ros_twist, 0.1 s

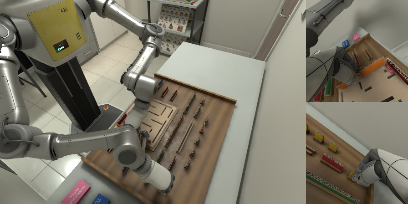R 792 -275 46, 0 0 -100, 100 0 0, 0, tips 17 43 134, 18 60 135, 7 47 76, -11 44 67. L 583 -157 62, -5 1 -100, -1 100 1, 0, tips 17 -42 134, 18 -59 135, 7 -49 68, -11 -47 61. Base. Camera 865 -427 698, -35 55 -76, 86 50 -3

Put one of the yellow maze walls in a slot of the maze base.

right_twist: {linear: {x: 0.000, y: 0.000, z: 0.000}, angular: {x: 0.00, y: 0.00, z: 0.00}}
right_gripper: {position: 0.000}
right_thumb: {thumb_x: 0.000, thumb_y: 0.000, thumb_z: 0.000}
right_index: {index_x: 0.000, index_y: 0.000, index_z: 0.000}
right_middle: {middle_x: 0.000, middle_y: 0.000, middle_z: 0.000}
right_ring: {ring_x: 0.000, ring_y: 0.000, ring_z: 0.000}
left_twist: {linear: {x: -0.009, y: 0.006, z: -0.015}, angular: {x: -0.25, y: -0.14, z: 0.00}}
left_gripper: {position: 0.000}
left_thumb: {thumb_x: 0.000, thumb_y: 0.000, thumb_z: 0.000}
left_index: {index_x: 0.000, index_y: 0.000, index_z: 0.000}
left_middle: {middle_x: 0.000, middle_y: 0.000, middle_z: 0.000}
left_ring: {ring_x: 0.000, ring_y: 0.000, ring_z: 0.000}
cmd_vel: {linear: {x: 0.000, y: 0.000}, angular: {z: 0.00}}
